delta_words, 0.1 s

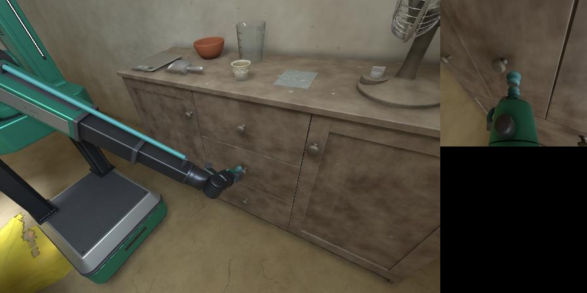R 12 642 601, 49 41 77, 14 -91 39, 40. Camera 773, -7 64 76, 99 11 0

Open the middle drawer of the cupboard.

R right 7 down 3 away 9 tipaway 0
